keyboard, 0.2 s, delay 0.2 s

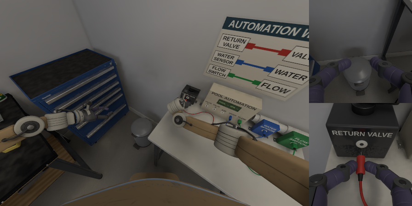R 215 537 487, 46 58 68, 82 0 -57, 7, tips 0 -12 145, 0 12 146. L -278 502 374, 53 56 63, 76 0 -64, 28, tips 0 22 146, 0 -22 147. Base. Head 0 49. Camera 592, 0 75 66, 100 0 0

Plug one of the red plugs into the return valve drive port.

R> x7 thumb 0 1 0 L> d1
